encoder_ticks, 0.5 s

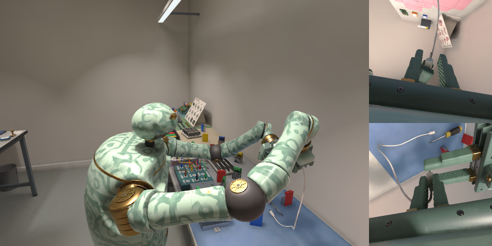R joints 120 21 -79 66 138 -100 70, 618 -52 364, 22 46 -86, -24 88 41, 10. L joints 84 14 -39 81 109 -83 -1, 617 -34 342, 24 -88 -42, 97 24 4, 27. Torso joints 250. Base. Camera 257 -750 730, -3 96 -28, 100 3 -1
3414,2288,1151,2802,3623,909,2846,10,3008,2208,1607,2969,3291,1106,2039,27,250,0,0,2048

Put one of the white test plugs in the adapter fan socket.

3415,2288,1151,2802,3623,909,2845,0,3008,2270,1624,3008,3347,1073,2054,27,250,0,0,2048
